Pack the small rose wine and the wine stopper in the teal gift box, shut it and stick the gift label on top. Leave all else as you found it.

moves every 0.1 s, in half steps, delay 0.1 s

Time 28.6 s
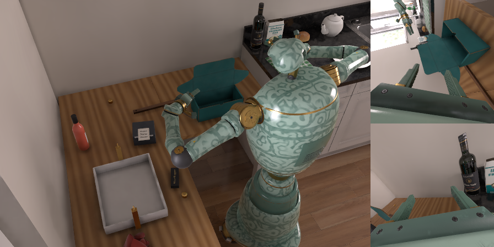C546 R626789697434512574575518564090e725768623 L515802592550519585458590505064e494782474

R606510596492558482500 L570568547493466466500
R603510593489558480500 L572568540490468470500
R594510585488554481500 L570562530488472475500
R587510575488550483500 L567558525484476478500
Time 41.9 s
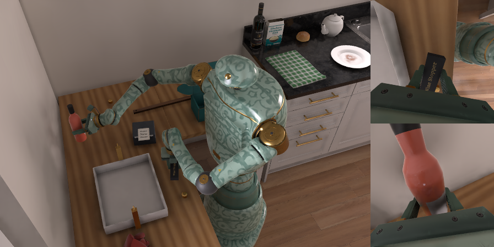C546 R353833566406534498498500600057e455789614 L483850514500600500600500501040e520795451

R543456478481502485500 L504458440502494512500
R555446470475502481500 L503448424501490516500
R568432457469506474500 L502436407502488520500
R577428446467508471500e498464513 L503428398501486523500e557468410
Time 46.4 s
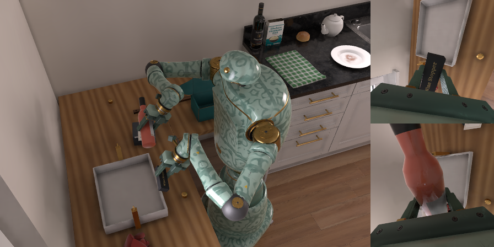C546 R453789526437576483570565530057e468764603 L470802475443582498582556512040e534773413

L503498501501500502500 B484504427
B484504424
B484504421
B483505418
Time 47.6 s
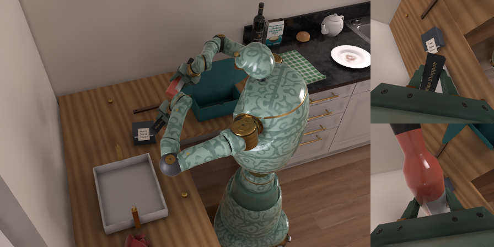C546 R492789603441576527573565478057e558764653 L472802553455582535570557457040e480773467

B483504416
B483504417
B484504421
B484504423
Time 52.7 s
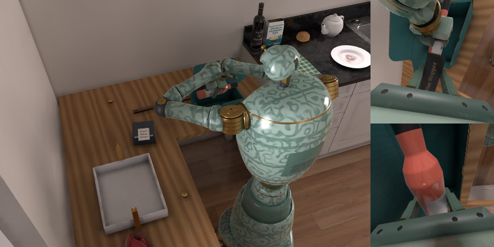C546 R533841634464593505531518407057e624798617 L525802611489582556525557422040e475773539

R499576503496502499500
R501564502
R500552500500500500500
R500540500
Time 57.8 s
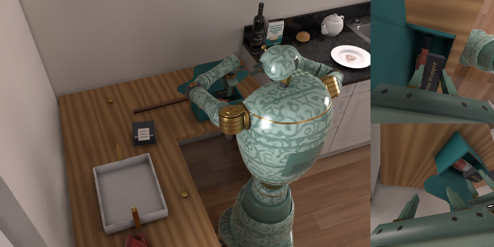C546 R594818658437571532455500411068e694798615 L561837633498600503530504405039e516784577

L508582506481500493500
L500576500486500494500
L499568498490500495500
L499556496493500498500
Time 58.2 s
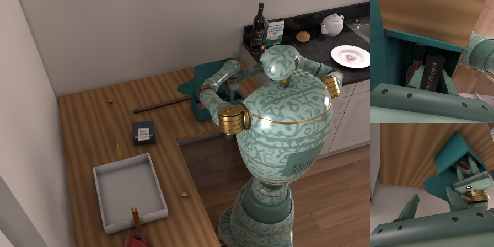C546 R594818658437571532455500411068e694798615 L563853634503599489530488405040e526792578

L499550496496500499500
L499544496497500499500
L501536497497500499500
L499520498
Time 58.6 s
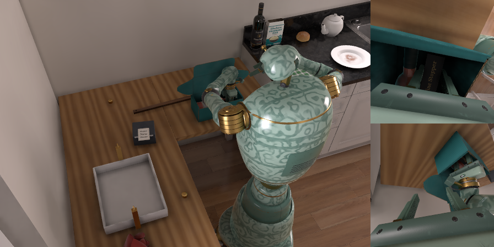C546 R594818658437571532455500411068e694798615 L563863634505599485529484406040e531796577

hold
hold
L499498498500500500507
hold
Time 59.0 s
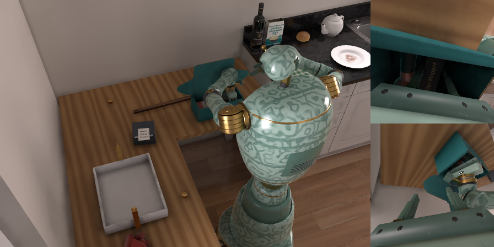C546 R594818658437571532455500411068e694798615 L563865634505599485529484406039e532796577

hold
L500500500
R501498497 L500496500
R509496495500502500500 L499478503
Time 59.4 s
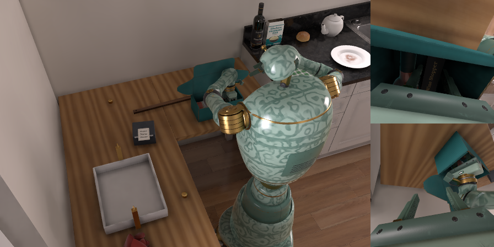C546 R594818658437571532455500411068e694798615 L563865634505599484529484406047e532796577

R515494493500504500500 L497454505
R513494494 L500428506
L499408504500500500521
L496396501502498499500
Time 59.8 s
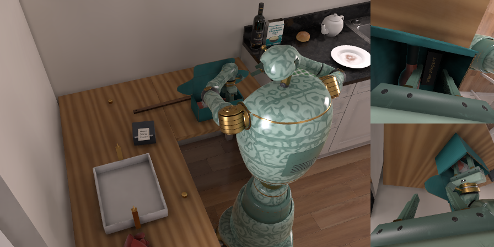C546 R597817657437571533454500411068e696797614 L563851635505599485529484406054e528790579

L490394495505496496500
L465412482513486488500
L436436470521478479500
L407454465527470473500
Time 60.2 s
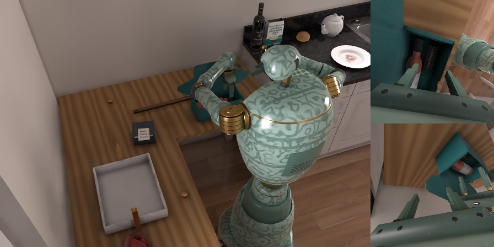C546 R597817657437570533454500411068e696797614 L556833632513599495537491407068e509785573

L392460470528464468500
L383464475528462468500
L378468478526460469500
L371472478524458471500
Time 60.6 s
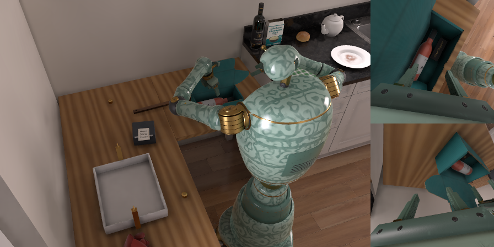C546 R596817657437571533454500411068e696797614 L529825626534591524562497421068e485789550

L369474479524460476500
L370476481523460480500
L375476483524460482500
L390478491523464486500
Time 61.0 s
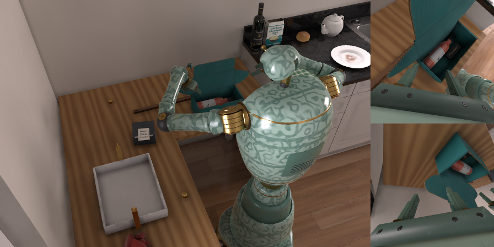C546 R596817657437571533454500411068e696797614 L506820623537581546580498439068e475790527

L410482500522472491500
L437486506517480493500
L458490507511486496500
L480494504508492498500
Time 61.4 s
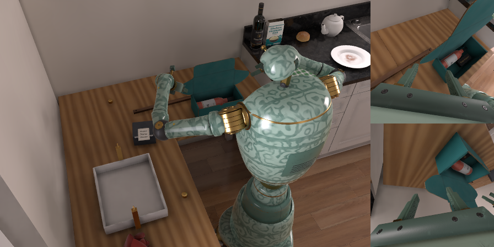C546 R596817657437571533454500411068e696797614 L491817624533572561588500453068e473790519

hold
hold
hold
hold
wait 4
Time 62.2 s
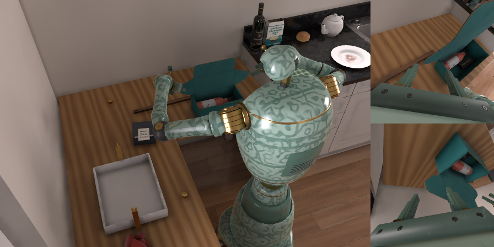C546 R596817657437571533454500411068e696797615 L490817624533571563589500454068e473790518

L503498501
hold
hold
hold
R487512504 L506512513
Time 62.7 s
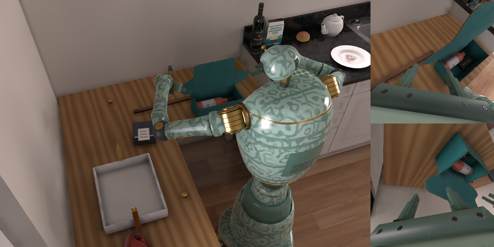C546 R596817657437571533454500411068e696797615 L490817624533571563589500454068e473790518

R472528511 L513528527500502500500
R458544520 L521544546498504501500
R450550522 L527552550
R451548510 L531548538501502502500
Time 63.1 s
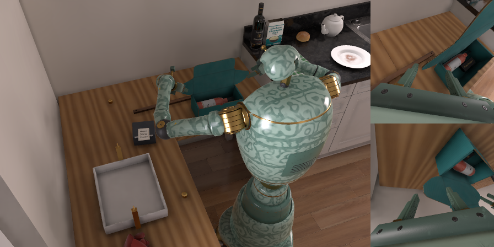C546 R589825661437571533454500411068e688803616 L494825633534571561588499452068e477795527

R460540492 L535540516
R479524467504500501500 L533522485503502501500
R499510450507500502500 L530508461507502502500
R506504448507500502500 L525504454509502501500
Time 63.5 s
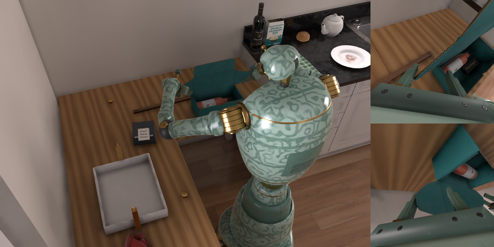C546 R584831655437569535454502411068e685808614 L501831630534570563587502451068e478799524

R508502460507500502460 L519502460509500501460
R505502475505500503460 L510500478504500501460
R501500489503500501460 L503500491500500500460
R499500498500500500471 L500500500500500500464
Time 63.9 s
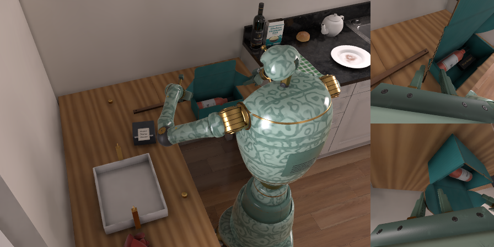C546 R585832650436568537453505412005e688809611 L503831626533568565587504451013e477799518

L500500500
hold
hold
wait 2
R499498496498508501500 L504500499499494498500
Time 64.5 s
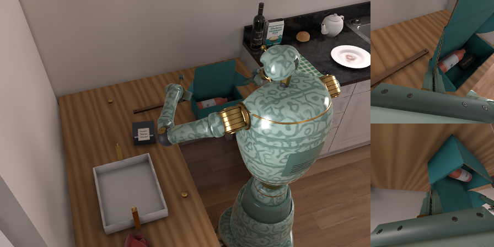C546 R584832650436568537454505411002e688809611 L503831626533568566587505451002e477799518

R496498493498516501500 L510500497497486499500
R493498490496524501500 L515500493497476497500
R489498487496530501500 L518500492497470497500
R487498485496534501500 L521500493497468497500
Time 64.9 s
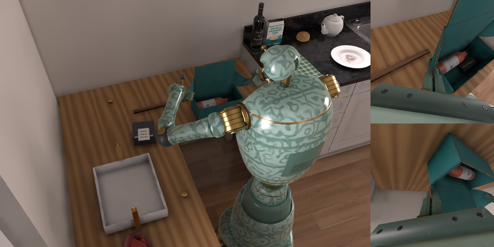C546 R583831649441568543443503418002e683813610 L505831625524568569593503463002e477799516

R484498484498536501500 L523500495497466497500
R482498485498538501500 L526502496497466499500
R482500485499538503500 L528502495499466498500
R483500487501536502500 L528504497502466499500
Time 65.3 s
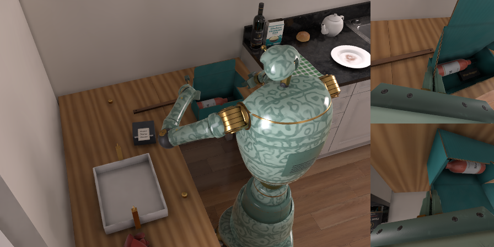C546 R580831646455569557422501437002e670821608 L509830625506569572599502490002e480804518

R481502487503536503500 L528506497502466499500
R481504485506536504500 L529506499506468500500
R481506485508534506500 L529510499508468499500
R482508485511532507500 L529512499513472500500
